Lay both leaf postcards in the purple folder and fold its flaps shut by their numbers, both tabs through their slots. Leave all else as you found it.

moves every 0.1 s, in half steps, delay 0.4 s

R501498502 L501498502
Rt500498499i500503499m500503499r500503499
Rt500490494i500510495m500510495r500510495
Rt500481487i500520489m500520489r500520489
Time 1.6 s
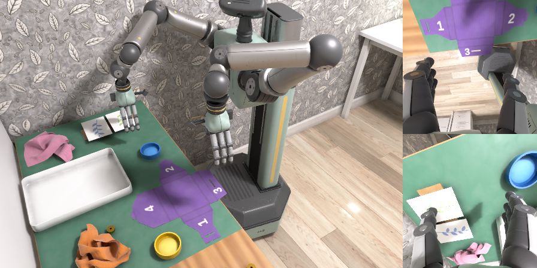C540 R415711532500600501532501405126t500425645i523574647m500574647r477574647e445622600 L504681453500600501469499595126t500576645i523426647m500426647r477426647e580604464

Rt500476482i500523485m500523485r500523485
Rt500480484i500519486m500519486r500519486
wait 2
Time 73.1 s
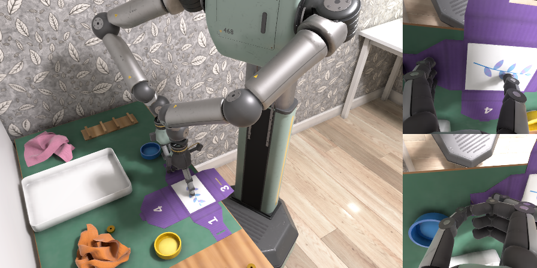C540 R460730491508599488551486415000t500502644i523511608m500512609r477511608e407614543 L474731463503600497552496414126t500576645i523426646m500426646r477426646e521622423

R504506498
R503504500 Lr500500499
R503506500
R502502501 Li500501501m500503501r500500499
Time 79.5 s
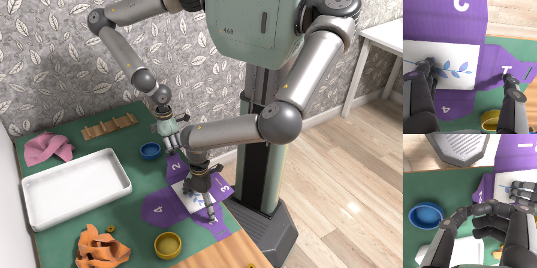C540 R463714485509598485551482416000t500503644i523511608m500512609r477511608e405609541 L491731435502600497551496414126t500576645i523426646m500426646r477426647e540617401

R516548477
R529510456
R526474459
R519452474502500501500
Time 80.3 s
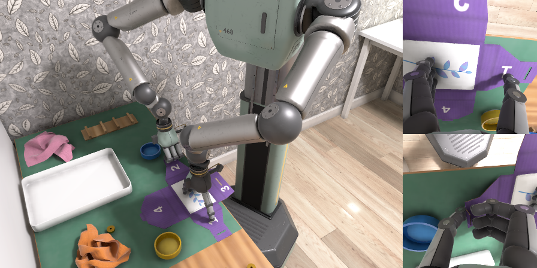C540 R463728486509598485551483416000t500501644i523511608m500512609r477511608e408616541 L491731435502600497551496414126t500576645i523426647m500425646r477426647e540617401

R526464456
R529470456504500501500 Lm500501500r500500499
R531478453t500500501
R533486452 Lm500501500
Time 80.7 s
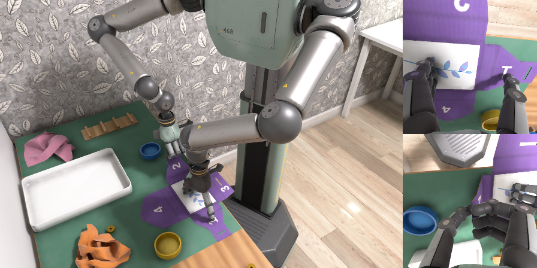C540 R466717480508599486551484415000t500500645i523511608m500512609r477511608e406613534 L491731435502600496551496414126t500576645i523426647m500425647r477426647e540617401

R534494450502500501500
R531498453503500503500e523506428
R520500470
R508502491t500501499 Lr500500501
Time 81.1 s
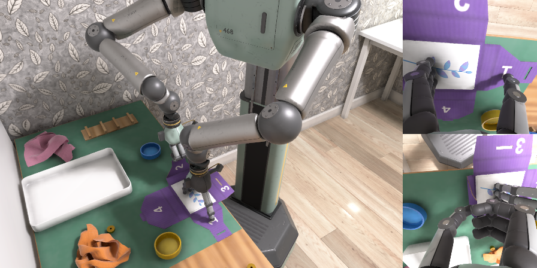C540 R472712470508599488551486415000t500500645i523511608m500512609r477511608e408614520 L491731435502600497551496414126t500576645i523426647m500426647r477426646e540617401

R501516506505500504500 Lm500502500
R497530510509500505500
R494526513
R493514515 Lm500501501
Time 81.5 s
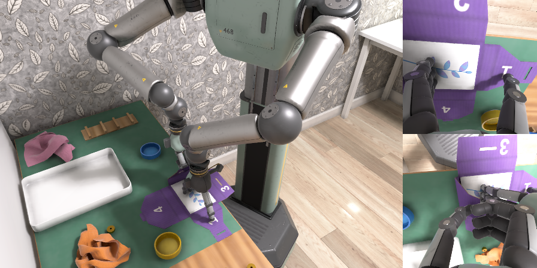C540 R477712462506599490551488415000t500500646i523511608m500512609r477511608e413615507 L491731435502600497551496414126t500576645i523426647m500425646r477426646e540617401

R492510516t500499500
R490512518m500499499
R493514515
R495514512
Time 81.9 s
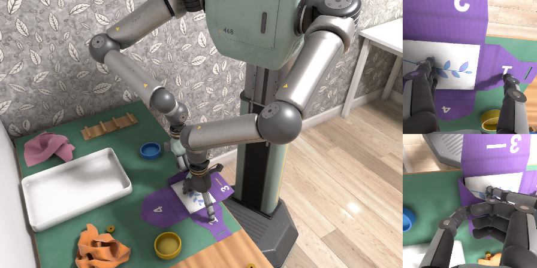C540 R476717464504600494551493415000t500501645i523511608m500512609r477511608e414618505 L491731435502600497551496414126t500576645i523426647m500426646r477426647e540617401

R496510507502500501500
R499496504
R498460509496500499500i500499500
R492426519493500496500e469456534
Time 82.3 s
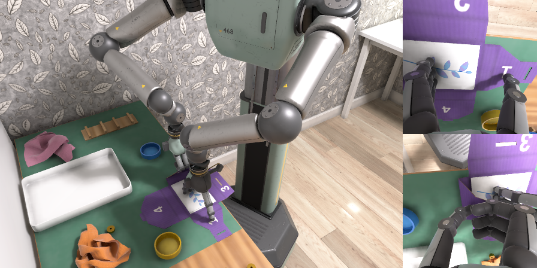C540 R474719468504600494551492415000t500500645i523511608m500511608r477511608e413618509 L491731435502600497551496414126t500576645i523426647m500426647r477426647e540617401

R482428534493500496500e465452554 Lr500501500
R476448545491500495500e470460579 L503502500
R474468546490500494500 L503488500
R476478545490500494500i500501500 L504476501
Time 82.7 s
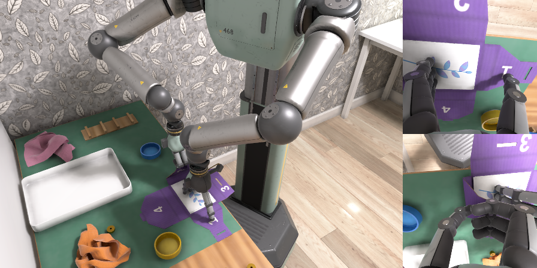C540 R473715469505600492551491415000t500500645i523511608m500511608r477511608e412617512 L491731435502600497551496414126t500576645i523426647m500426647r477426647e540617401

R485490527 L502480501i500501500
R497496510 Li500498499m500499500
L503498500i500497499r500499500
hold
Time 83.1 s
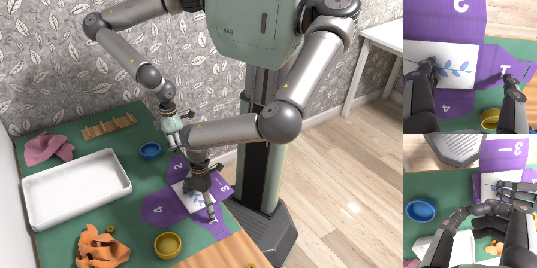C540 R467704478509599485551483416000t500500645i523511608m500511608r477511608e405608528 L491729435502600496551495414126t500576645i523428648m500427647r477427647e540617401

hold
hold
R492500491500492500500 L497478503500490500500
R478502476500480500500 L492460504500478500500
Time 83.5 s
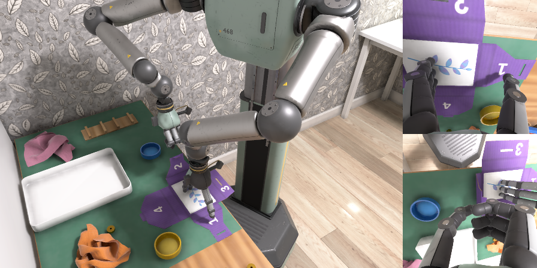C540 R466704480510598484551481416000t500500645i523511608m500511608r477511608e404606536 L491728435503600495551494414126t500576645i523427647m500426647r477426647e540616401

R464504459500470500500 L485460503500464500500
R456506450502462501500 L479470503500456500500
R450508445500458503500 L478480505500452500500e483498512
R448508446500458503500 L478488505500452500500e481500513
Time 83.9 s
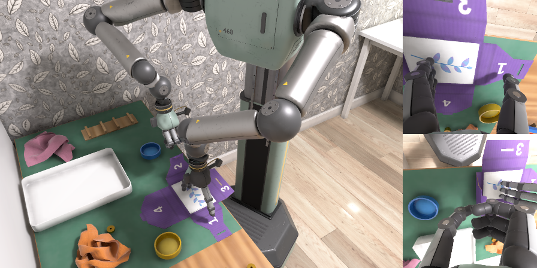C540 R464704479511598484554481418000t500500645i523511608m500511608r477511608e404606536 L490724435503600495556494417126t500576645i523426647m500426647r477425647e539615401

R448506446500456503500 L478494505500450500500e477494515
R451506446500456503500 L478496508500450500500e477492515
R451506446502458501500 L478496505500452500500e482500516
R455506444502458501500 L478498505500452500500e483508517
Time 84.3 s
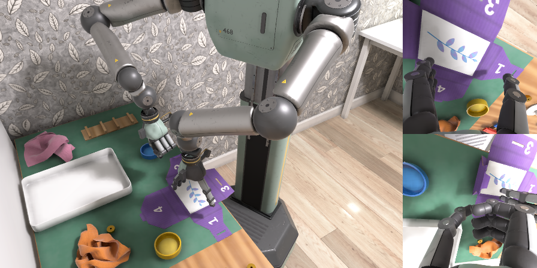C540 R454706468514598488575482437000t500500645i523511608m500511608r477511608e403604532 L486719436505600496579494440126t500576645i523426647m500426647r477426647e537614402

R467506443499458502500 L479498503500452500500e483498514
R478508442499456502500 L479498506500452500500e480494515
R489508444500458503500 L479498506500452500500e484502516
R499508442500458503500 L478502505499452502500e489512517
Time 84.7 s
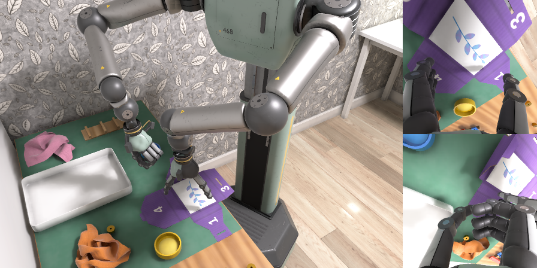C540 R443708456516599493592483464000t500500645i523511608m500511608r477511608e404602522 L480718437507600498596493473126t500576645i523426647m500426647r477426647e533613405

R507508438500458503500 L479504503499452502500e490514518
R510510441500458503500 L481508505502454501500
R510510438500458503500 L479522506502456501500
R509512440500458503500 L481536505500460500500
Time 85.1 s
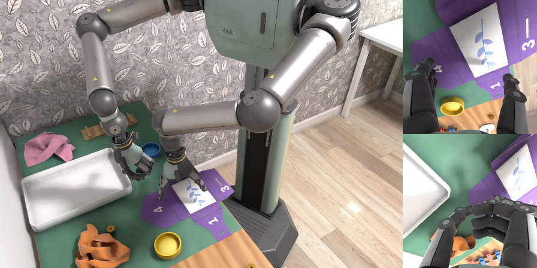C540 R438710444516599498599484496000t500500645i523511608m500511608r477511608e407602509 L475718438508600501599492509126t500576645i523426647m500426647r477426647e529614408

R505520444500460503500 L487544503500472500500
R500532448499464502500 L493544502499486502500
R496536461499474502500 L500532500
R495532475499482502500 L502518501
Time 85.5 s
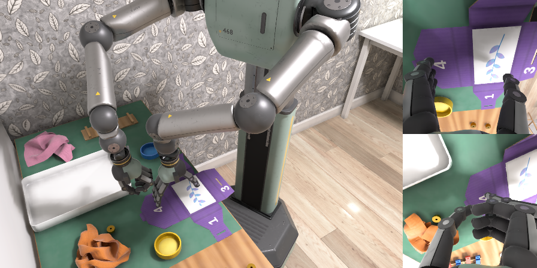C540 R439712430515599504595485527000t500500645i523511608m500511608r477511608e415602492 L470722439507600504590492542126t500576645i523426647m500426647r477426647e527618412

R497518487499490502500 L503506500
R500506497
L502500501
hold
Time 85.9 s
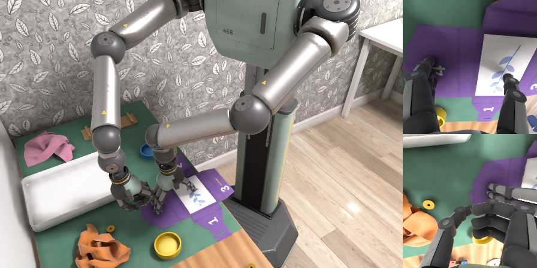C540 R438719420513599507586485549000t500500645i523511608m500511608r477511608e426605478 L469731439507600504586492551126t500576645i523426647m500426647r477426647e525623418

Lm500501500
Lr500501500
L504502501m500501499
L504506501
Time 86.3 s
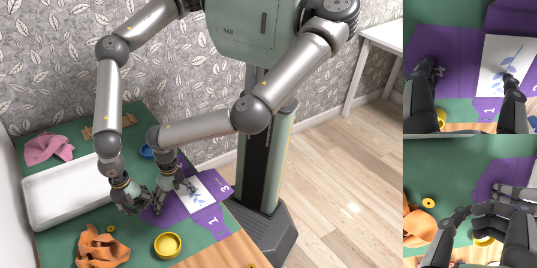C540 R438721419512599507585486551000t500500645i523511608m500511608r477511608e429606475 L468731439507600504586493551126t500576645i523426647m500425647r477425647e525623418

hold
hold
Lm500501501
hold
R502502501 L503504500
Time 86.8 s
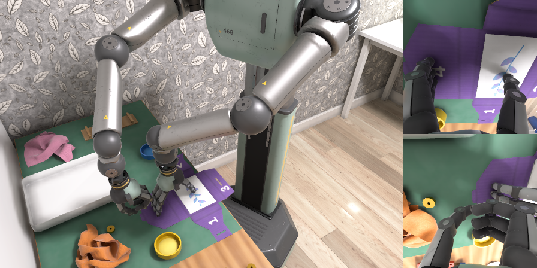C540 R438721419512599507585486551000t500500645i523511608m500511608r477511608e429606475 L468731439506600503586493551126t500576645i523426647m500426646r477426646e526623418

R500520503 L503508500
R496538505 L503512500m500501501
R495542503 L504514501
R497536503
R499528502 Lr500501501
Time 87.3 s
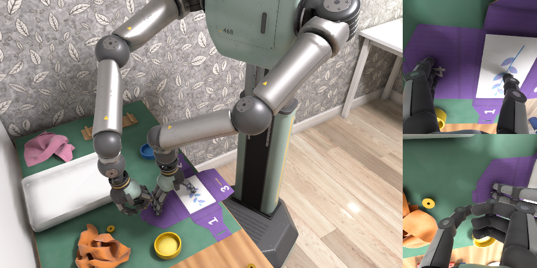C540 R438722419512599507585486551000t500500645i523511608m500511608r477511608e429607475 L468732439505600503586494551126t500576645i523426647m500426646r477426646e526624418

R502520501 L503510500
R502510501
hold
hold
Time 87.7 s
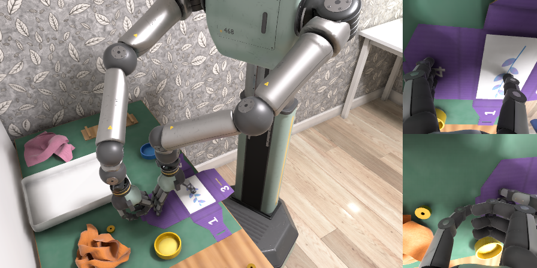C540 R437731420512599507585486551000t500500645i523511608m500511608r477511608e434612474 L468732439504600503586496551126t500576645i523426647m500426647r477426646e527624417

R509502508
R517502511t500498502 Lr500501500
R520502514
R518500513
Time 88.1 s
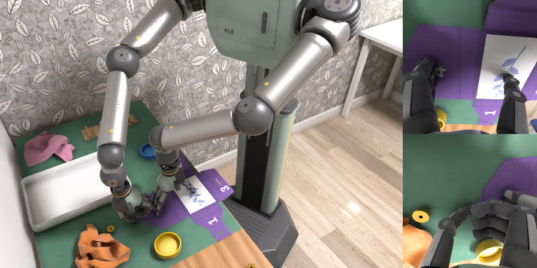C540 R437732419512599507585486551000t500501644i523511608m500511608r477511608e436614473 L468732439504600502586496551126t500576645i523426647m500426647r477426647e527624417

R512498510
R509498508t500499501
hold
Rt500502500
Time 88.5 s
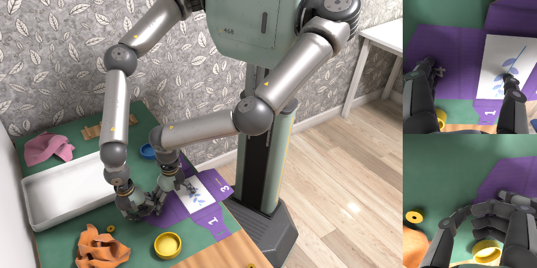C540 R439732421512599506585487551000t500500645i523511608m500511608r477511608e434614474 L468732439504600502586496551126t500576645i523426647m500426647r477426647e527624417

Lt500499500
Rt500503499
Rt500504498 Li500500499
R505500504
R504496501t500504498
R506494502t500505498 Li500499500
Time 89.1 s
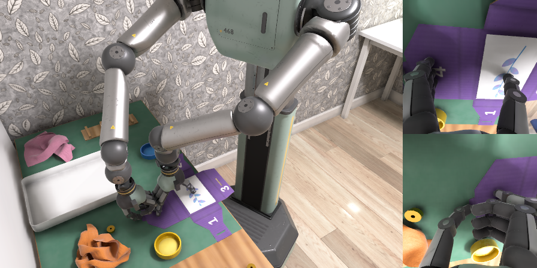C540 R440731421512599506585487551000t500497647i523511608m500511608r477511608e432613475 L468732439504600502586496551126t500576645i523426647m500426647r477426647e527624417

R506492502t500505497e502492491 L504510501504500493500m500500499
R506492502t500506497 Lt500500501
R507492504t500507496
Rt500503498
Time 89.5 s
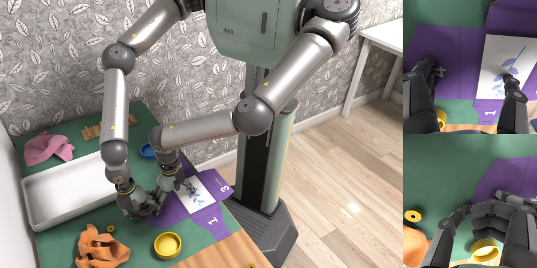C540 R440731421512599507585486551000t500497647i523511608m500511608r477511608e433613475 L468732439504600502586496551126t500576645i523427646m500426647r477426647e527624417

Rt500499500 Li500499501m500500501
hold
Rt500498501 Lt500499500i500500501
R500500500
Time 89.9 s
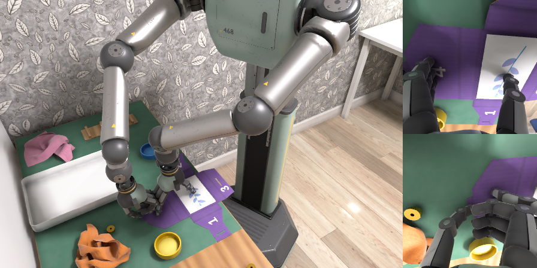C540 R441730422512599507585486551000t500502644i523511608m500511608r477511608e432611475 L468732439504600502586495551126t500576645i523426646m500426646r477426646e527624418

R494500498
R490502494
R488506493
R490510494 Li500501500
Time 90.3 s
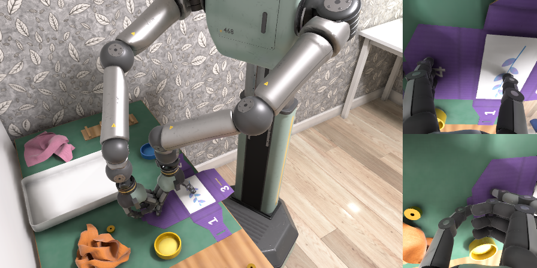C540 R441730422512599507585486551000t500501644i523511608m500511608r477511608e432611475 L468732439504600503586495551126t500575645i523425647m500426647r477426646e527624417

R494510498 Lt500499500
R499508502
R505504504 Li500501500r500501501
R510502506t500499501
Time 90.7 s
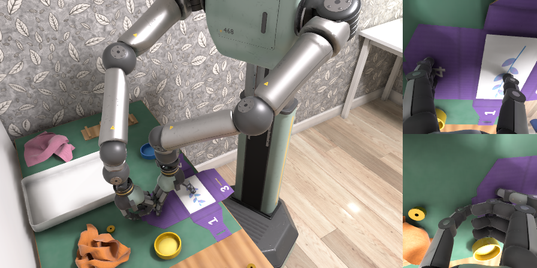C540 R439731420512599507585486551000t500501645i523511608m500511608r477511608e433612474 L468732439504600503586495551126t500576645i523425647m500426647r477426646e527624417

R514502509 Li500501500
R514502509t500498501
R512500510t500499501 Lm500501500
R511498509
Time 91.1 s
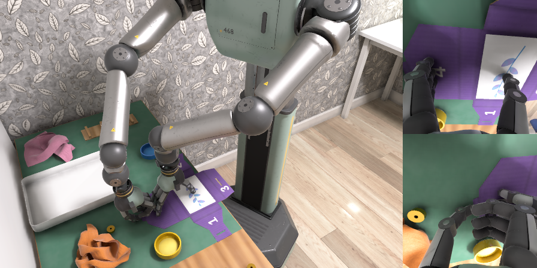C540 R439732420512599507585486551000t500501644i523511608m500511608r477511608e435613473 L468732439504600503586495551126t500575645i523426646m500426647r477426647e527624417

R508496506 Lt500501500
R508496506t500503499
Rt500505498 Lr500501500
Rt500506497 Lt500499500
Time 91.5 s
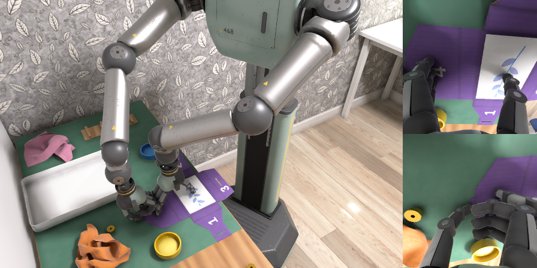C540 R440731421512599506585487551000t500497646i523511608m500511608r477511608e433612475 L468732439504600502586496551126t500575645i523426646m500426646r477426647e526624418

Rt500507497
Rt500508496
Rt500509496 Li500501501
Rt500509495 Lm500500501
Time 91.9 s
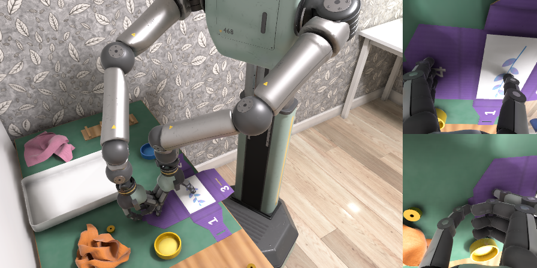C540 R441731421512599506585487551000t500495647i523511608m500511608r477511608e432612475 L468732439504600502586496551126t500576645i523426646m500426646r477426647e526624418

Rt500510495
Rt500511494
Rt500511494
Rt500512494
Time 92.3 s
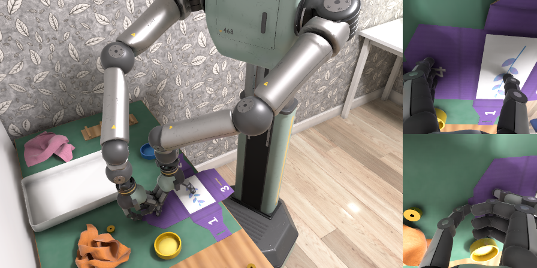C540 R440731421512599506585487551000t500496647i523511608m500511608r477511608e432612475 L468732439504600502586496551126t500576645i523426646m500426646r477426647e527624418

Rt500512493
Rt500512493 Lt500500501
Rt500512493
Rt500512493
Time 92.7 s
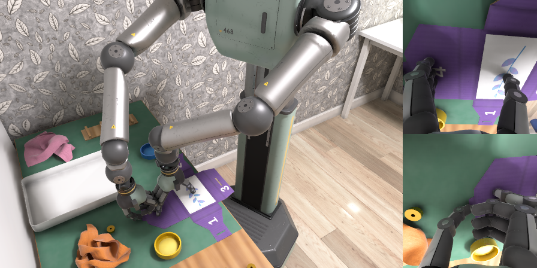C540 R440731421511599506585487551000t500497646i523511608m500511608r477511608e432612475 L468732439504600502586496551126t500576645i523426647m500426647r477426647e527624417

Rt500512493
R510500506 Lm500500499
R512498507t500512493 Lt500499500
R514498509
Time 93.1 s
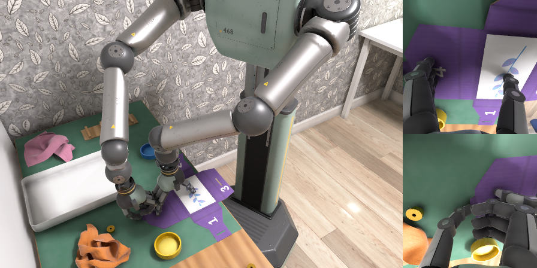C540 R440731421511599506585487551000t500498645i523511608m500511608r477511608e432612475 L468732439504600502586496551126t500576645i523426647m500426647r477426647e527624417

R514498509
Rt500508496
Rt500500501
Rt500493505 Lt500499500
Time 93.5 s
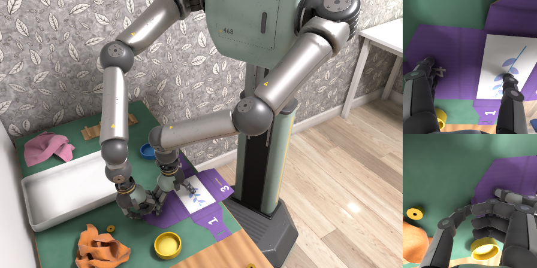C540 R440730421511599506585487551000t500501644i523511608m500511608r477511608e432611475 L468732439504600503586496551126t500576645i523426647m500426646r477426647e527624417

R502498501t500491505 Lm500501501
hold
Rt500495502
hold
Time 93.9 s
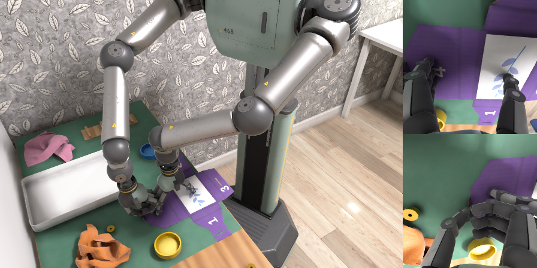C540 R442730422512599507585486551000t500509640i523511608m500511608r477511608e431611476 L468732439504600503586495551126t500576645i523426647m500426646r477426646e527624418

hold
R499500502
hold
hold
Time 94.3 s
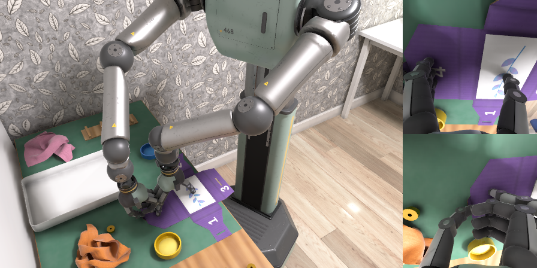C540 R442730422512599507585486551000t500501644i523511608m500511608r477511608e431611476 L468732439504600503586495551126t500575645i523426647m500426646r477426646e527624418

Li500502501
Lr500501501
R500498500
R498494499 Lt500501500
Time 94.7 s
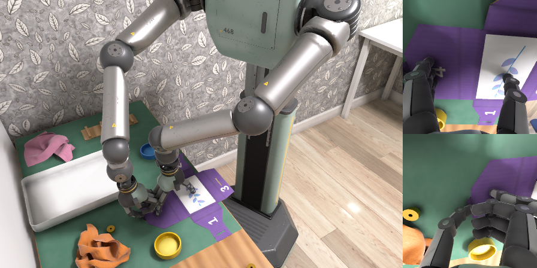C540 R441730422512599507585486551000t500500644i523511608m500511608r477511608e431611476 L468732439504600503586495551126t500575645i523426647m500426646r477426646e527624417

R495490496 Lt500501500
R491492495 Li500502500
R488498493 Lt500499500
R490506494
R491512495 Li500502501m500501501r500501500
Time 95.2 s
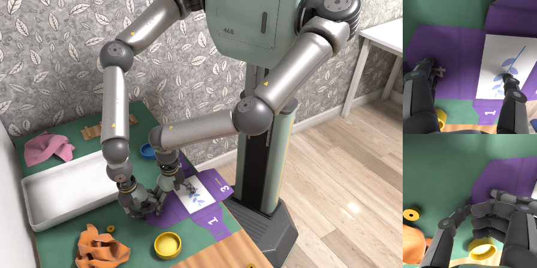C540 R441730422512599507585486551000t500500645i523511608m500511608r477511608e431611475 L468732439504600503586496551126t500576645i523426647m500426647r477426647e527624418

R496514499
R502512501
R505508504
R507502504
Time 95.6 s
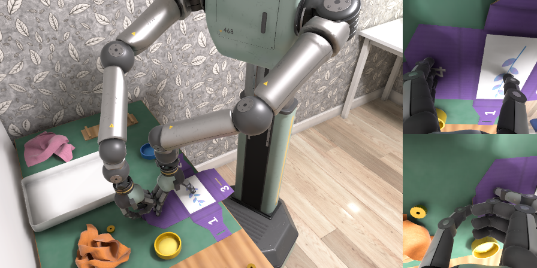C540 R439729420512599507585486551000t500500645i523511608m500511608r477511608e433611474 L468732439504600502586496551126t500576645i523426646m500426647r477426647e526624418

R509498505
R510494506
R508492506t500500501
R508494506 Lt500500501m500502500
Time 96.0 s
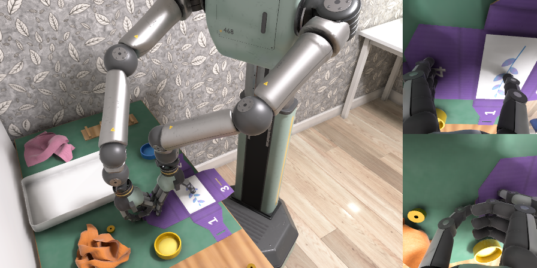C540 R438732420512599507585486551000t500500644i523511608m500511608r477511608e434613474 L468732439504600502586496551126t500576645i523426646m500426647r477426647e526624418

R509494505
R509496505
R508498506 Li500502501
R508500506t500502499 Lt500499500
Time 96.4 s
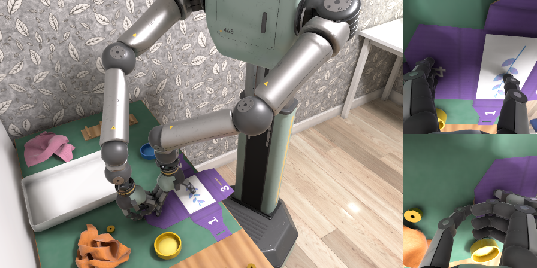C540 R440731421512599507585486551000t500499645i523511608m500511608r477511608e433612475 L468732439504600502586496551126t500576645i523426646m500426647r477426647e526624418

R509502505m500500501
R510504506m500501501 Lt500499500
R510506506 Lt500499500
R510510506t500503498 Li500503502
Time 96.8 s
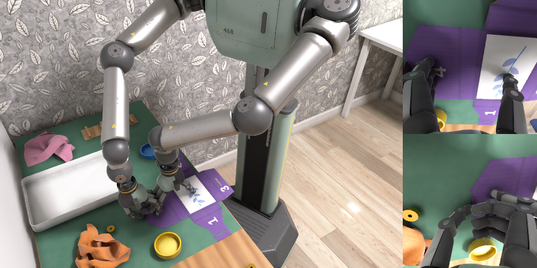C540 R441731422512599507585486551000t500499646i523511608m500511608r477511608e431612476 L468732439504600503586495551126t500576645i523426646m500426646r477426647e527624418

hold
R509510505i500499500
R506504505 Li500504502
R505498504500498503500 Lm500503501r500502501
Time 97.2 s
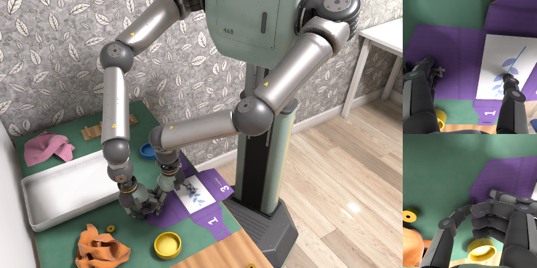C540 R442731422513599507585486551000t500499646i523511608m500511608r477511608e431612476 L468732439504600502586496551126t500576645i523425646m500425646r477425646e527624417

R500494500502498501500
R495494496501500498500m500501500 Li500504501r500502501
R490496494500500497500t500502499i500501500 Lr500502501
R487498494501500498500 Lm500502501
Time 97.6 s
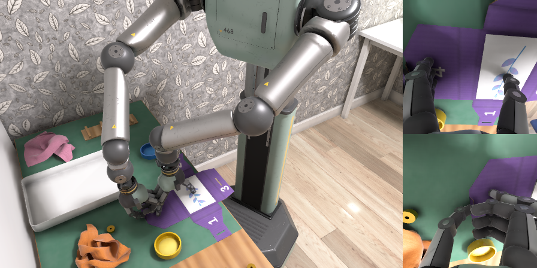C540 R442731422513599507585485551000t500500645i523511608m500511609r477511608e432612476 L468732439503600503586496551126t500576645i523425647m500425646r477425646e527624417

R490500494503500497500t500500501m500499500
R492502494t500499501
R493502496503500497500
R496502499503500497500t500499500 Lr500501500
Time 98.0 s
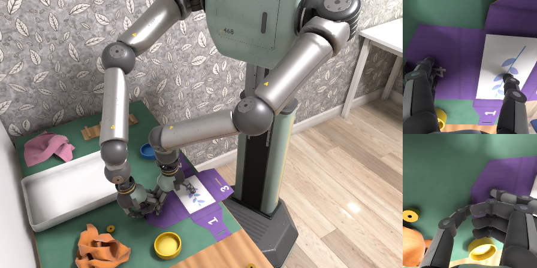C540 R441730422515599509584483551000t500501644i523511608m500512609r477511608e433612474 L468732439503600503586496551126t500576645i523426647m500426646r477426647e527624417

hold
hold
R502498501 Lm500501501
hold
